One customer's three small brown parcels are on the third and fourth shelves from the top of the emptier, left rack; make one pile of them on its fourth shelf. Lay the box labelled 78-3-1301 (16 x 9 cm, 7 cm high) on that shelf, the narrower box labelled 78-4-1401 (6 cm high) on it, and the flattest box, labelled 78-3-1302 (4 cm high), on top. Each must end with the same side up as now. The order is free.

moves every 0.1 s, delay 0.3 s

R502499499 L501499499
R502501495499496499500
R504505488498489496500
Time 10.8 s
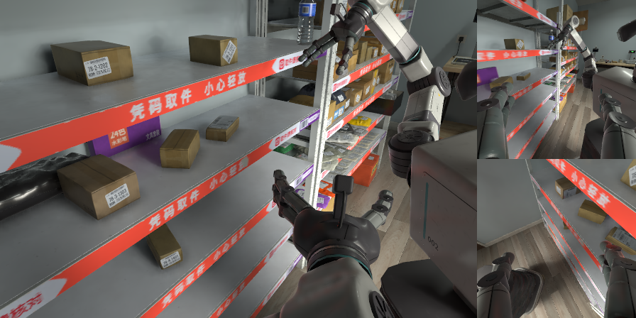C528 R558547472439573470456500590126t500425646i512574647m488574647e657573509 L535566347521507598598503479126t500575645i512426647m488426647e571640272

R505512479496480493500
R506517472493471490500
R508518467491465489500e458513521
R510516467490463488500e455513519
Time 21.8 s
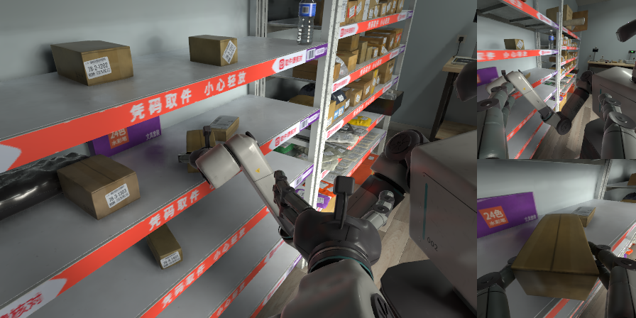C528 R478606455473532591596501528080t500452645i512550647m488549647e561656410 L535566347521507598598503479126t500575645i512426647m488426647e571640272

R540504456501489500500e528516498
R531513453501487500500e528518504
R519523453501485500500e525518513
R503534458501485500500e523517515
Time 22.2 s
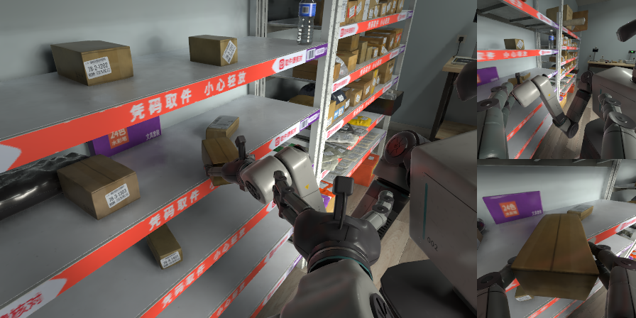C528 R495606438459531586591501542080t500452645i512550647m488549647e573665409 L535566347521507598598503479126t500575645i512426647m488426647e571640272

R491541462501485500500e523515516
R482543467500486500500e521512513
R479543469500485500500e518510512
R478543470500485500500e515509512
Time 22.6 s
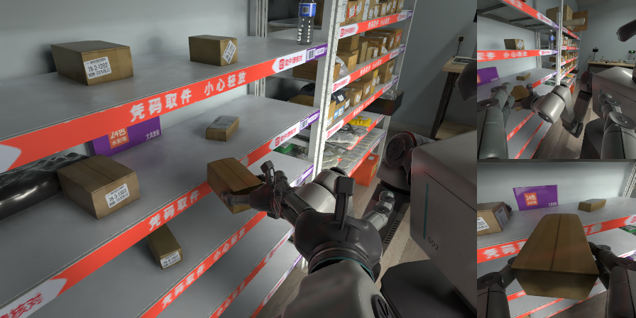C528 R503615419442530576580501560080t500452645i512550647m488549647e584673413 L535566347521507598598503479126t500575645i512426647m488426647e571640272

R478544470500486500500e512507513
R478544470500486500500
R478543470500486500500
R478543471499485500500
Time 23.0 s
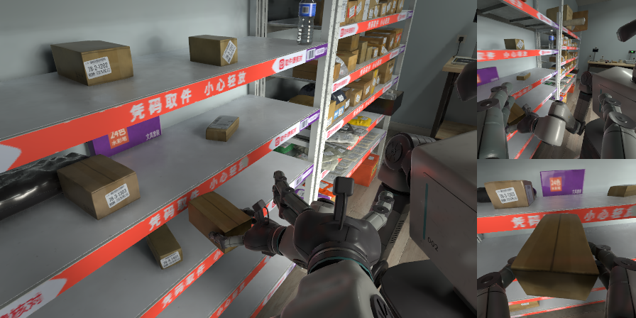C528 R495633405428529563566500575080t500452645i512550647m488549647e592677418 L535566347521507598598503479126t500575645i512426647m488426647e571641272

R476544470499485500500
R475544472500486500500
R473542475500487500500e497500503
R469537483500489500500e491498502
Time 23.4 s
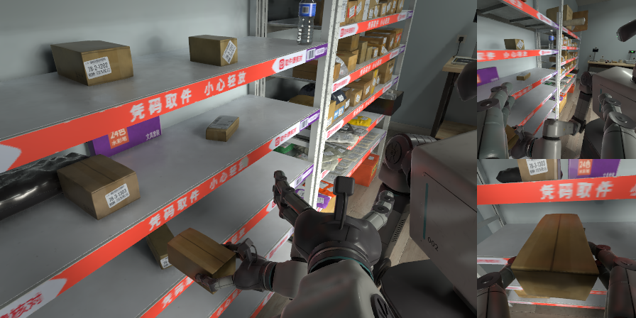C528 R485651392418530548551500586080t500452645i512550647m488548647e596679422 L535566347521507598598503479126t500575645i512426647m488426647e571640272

R464532491500493500500e483496502
R461523502
R460517510500500501500
R462509516500503501500
